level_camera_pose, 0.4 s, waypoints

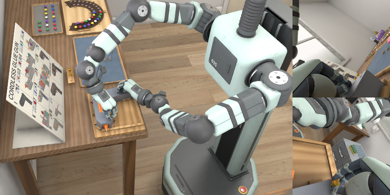R -98 1029 869, -1 100 1, 77 1 -64, 6, tips 11 31 105, 20 51 106, 5 48 105, -8 34 54. L -54 1036 1013, -59 68 44, 54 73 -41, 0, tips 12 -40 102, 19 -43 106, 4 -42 105, -11 -39 102. Base. Camera 1096, 3 73 68, 100 -4 0
R476757467499600501577501436006t500500500i500500500m500500500r500500500 L486759503441568544554573459000t500500500i500500500m500500500r500500500 B500500500

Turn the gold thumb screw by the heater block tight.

R476757468501600501492501400000t504513496i499494498m500496498r500500496 L486762503442569543555572458000t501501500i499506498m500504499r500501500
